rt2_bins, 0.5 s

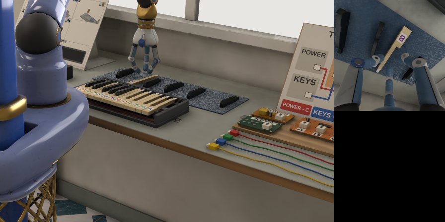R 624 -74 50, -1 0 -100, 30 96 0, 28, tips 0 -22 146, 19 11 147, -19 11 147. Base. Camera -1140 -750 611, 89 29 -35, 33 -94 5

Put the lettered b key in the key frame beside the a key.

0 128 128 122 129 126 126 204 128 128 128 128 128 128 128 128 128 128 128 128
